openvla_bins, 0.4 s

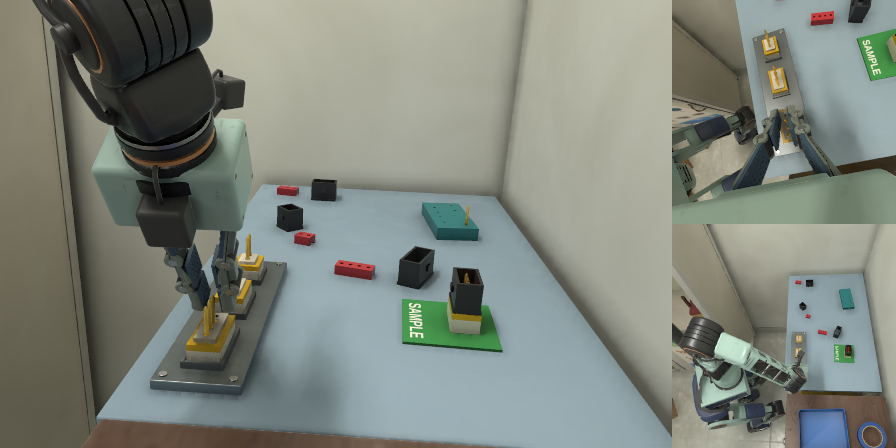R -114 60 538, 0 64 77, 100 5 -4, 14. Base. Camera 301, 4 -95 -32

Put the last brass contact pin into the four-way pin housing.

150 93 142 126 133 131 26 128 128 128
